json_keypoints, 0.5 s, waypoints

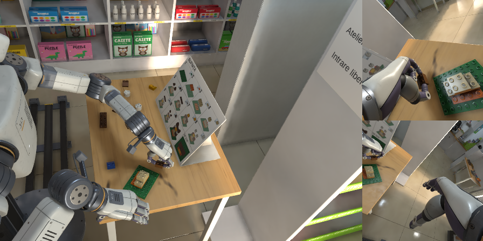R 390 -345 267, 0 0 -100, 100 0 0, 96, tips 15 -12 123, 21 106 124, 4 106 125, -13 107 122, -28 104 102. L 571 -60 41, 1 0 -100, -86 52 -1, 15, tips 18 -25 107, 17 -67 108, 6 -44 66, -9 -40 59, -21 -40 53. Base. Camera 364 -708 1035, 26 64 -72, 96 -25 12
{"right": {"points": [390.0, -345.4, 386.7, 332.0, -345.2, 266.7, 448.0, -345.1, 266.7], "thumb": [15.0, -12.0, 123.1], "index": [21.1, 105.6, 124.2], "middle": [4.0, 106.3, 125.3], "ring": [-12.5, 106.7, 121.6], "little": [-28.1, 104.4, 102.2]}, "left": {"points": [569.8, -60.2, 161.5, 555.4, -51.2, 41.4, 585.7, -69.6, 41.6], "thumb": [17.5, -25.0, 106.6], "index": [17.2, -67.1, 108.0], "middle": [6.4, -43.9, 66.4], "ring": [-9.4, -39.9, 58.9], "little": [-21.0, -39.5, 53.5]}, "base": [0.0, 0.0, 0.000]}

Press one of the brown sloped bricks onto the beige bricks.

{"right": {"points": [390.1, -345.5, 386.8, 332.1, -345.4, 266.8, 448.1, -345.3, 266.8]}, "left": {"points": [513.5, -75.5, 171.5, 505.7, -68.8, 51.5, 521.8, -81.4, 51.5], "thumb": [18.1, -37.5, 101.3], "index": [19.7, -52.8, 101.5], "middle": [6.4, -44.9, 63.0], "ring": [-10.4, -41.6, 56.7], "little": [-21.0, -40.7, 51.2]}, "base": [0.0, -0.1, 0.000]}
